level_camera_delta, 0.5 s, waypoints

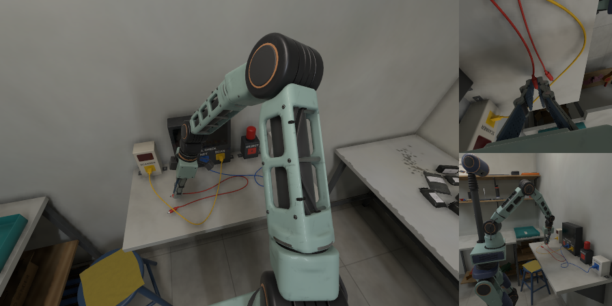R -199 619 458, -33 94 -10, 28 -1 -96, 12. Base. Camera 681, 0 67 74, 100 0 0

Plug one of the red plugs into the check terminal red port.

R509452541500564500488
